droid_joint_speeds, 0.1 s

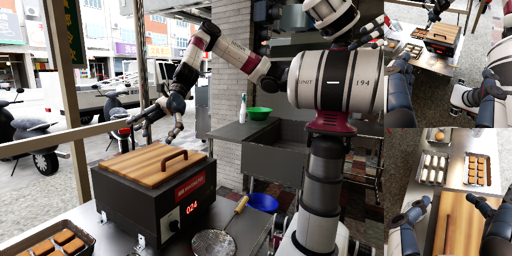R joints 147 47 13 106 81 22 -46, 624 -394 354, 67 3 -74, 17 -98 12, 66, tips 0 -43 145, 23 102 130, 0 41 147, -23 102 130. L joints 142 65 93 137 134 51 -84, 282 66 611, 26 -78 -57, -96 -27 -8, 126, tips 0 76 145, 23 -74 147, 0 -74 147, -23 -74 147. Torso joints 335. Camera 1078 83 542, -77 -59 -25, -60 80 -2

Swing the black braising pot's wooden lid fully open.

[-0.01, 0.36, 0.45, 0.04, 0.19, 0.92, -0.14, 0.48, 0.000, 0.000, 0.000, 0.000, 0.000, 0.000, 0.000, 0.000, 0.000, 0.000, 0.000, 0.000, 0.01, -0.01, 0.00, 0.00, 0.00, 0.00, 0.02, 0.00, 0.000, 0.000, 0.000, 0.000, 0.000, 0.000, 0.000, 0.000, 0.000, 0.000, 0.000, 0.000, -0.001]
